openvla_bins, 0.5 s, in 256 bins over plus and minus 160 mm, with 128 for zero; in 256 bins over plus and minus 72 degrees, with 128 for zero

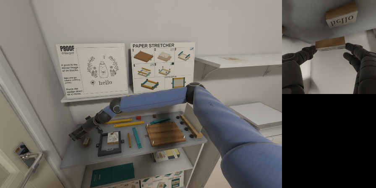R -406 243 753, -77 46 44, -28 36 -89, 77, tips 0 -45 177, 15 54 178, -15 55 178. Base. Head -16 28. Camera 642, 0 -88 -47

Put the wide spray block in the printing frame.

157 151 74 126 167 143 104 128 128 128 128 128 128 128 128 128 128 128 128 128 128
